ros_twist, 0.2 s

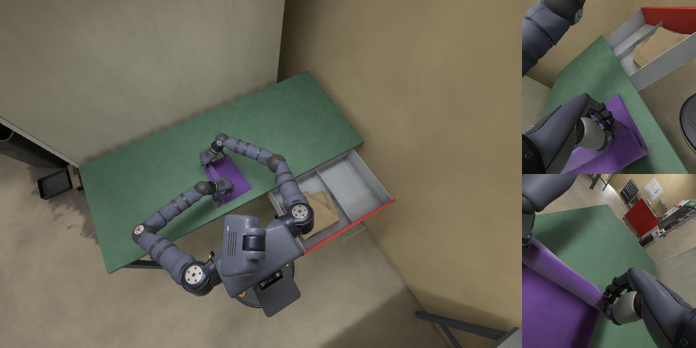R 628 -18 911, 12 3 -99, -5 100 2, 4, tips 15 40 123, 21 60 126, 4 59 125, -12 53 122, -27 55 109. L 425 -35 915, 0 -1 -100, -8 100 -1, 5, tips 15 -39 123, 22 -60 126, 4 -59 126, -12 -54 122, -28 -54 110. Base. Camera -20 26 2183, 33 -20 -92, -50 -87 1

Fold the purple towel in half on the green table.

right_twist: {linear: {x: 0.000, y: -0.022, z: -0.012}, angular: {x: 0.00, y: 0.00, z: 0.05}}
right_gripper: {position: 0.000}
right_thumb: {thumb_x: 0.000, thumb_y: 0.000, thumb_z: 0.000}
right_index: {index_x: 0.000, index_y: 0.000, index_z: 0.000}
right_middle: {middle_x: 0.000, middle_y: 0.000, middle_z: 0.000}
right_ring: {ring_x: 0.000, ring_y: 0.000, ring_z: 0.000}
right_little: {little_x: 0.000, little_y: 0.000, little_z: 0.000}
left_twist: {linear: {x: 0.001, y: -0.025, z: -0.011}, angular: {x: 0.00, y: 0.00, z: 0.00}}
left_gripper: {position: 0.000}
left_thumb: {thumb_x: 0.000, thumb_y: 0.000, thumb_z: 0.000}
left_index: {index_x: 0.000, index_y: 0.000, index_z: 0.000}
left_middle: {middle_x: 0.000, middle_y: 0.000, middle_z: 0.000}
left_ring: {ring_x: 0.000, ring_y: 0.000, ring_z: 0.000}
left_little: {little_x: 0.000, little_y: 0.000, little_z: 0.000}
cmd_vel: {linear: {x: 0.000, y: 0.000}, angular: {z: 0.00}}
